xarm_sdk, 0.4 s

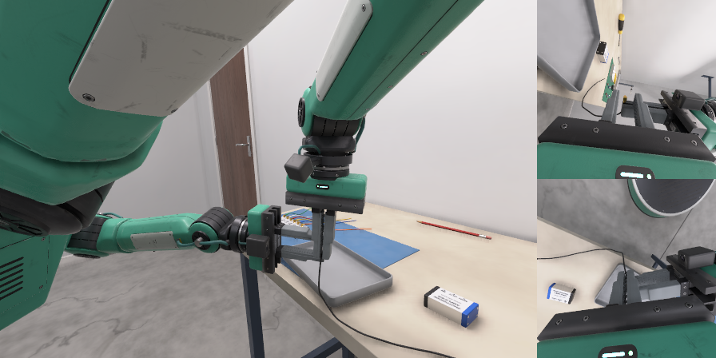R 278 -480 111, 1 9 -100, 15 98 8, 3. L 302 -472 104, -13 -99 -7, -1 -7 100, 24. Camera -103 -509 300, 95 27 -18, 26 -96 -8
right.set_servo_cartesian([278.1, -480.2, 111.3, 175.1, -0.4, 171.2])
right.set_gripper_position(23)
left.set_servo_cartesian([302.1, -471.5, 104.5, 93.8, 0.1, -7.3])
left.set_gripper_position(186)

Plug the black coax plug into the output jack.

right.set_servo_cartesian([278.0, -480.4, 111.4, 175.1, -0.4, 171.2])
right.set_gripper_position(3)
left.set_servo_cartesian([302.2, -473.1, 102.4, 93.8, 0.1, -7.3])
